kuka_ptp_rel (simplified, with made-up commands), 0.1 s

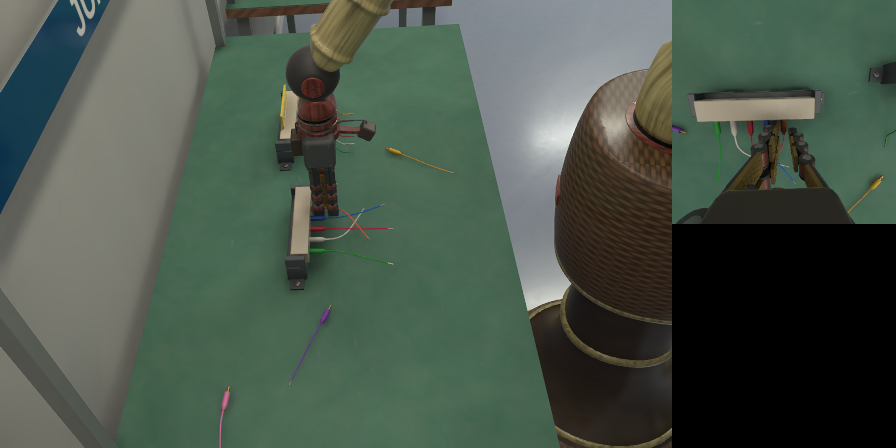R joints -16 30 30 85 0 35 1, 615 168 60, 1 0 -100, 26 -97 0, 15. Torso joints 251. Base. Camera 336 948 879, 22 -65 -73, -97 -25 -7

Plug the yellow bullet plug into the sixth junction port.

PTP_REL {A1 0.11, A2 -0.99, A3 -0.06, A4 0.68, A5 0.01, A6 0.35, A7 -0.11}
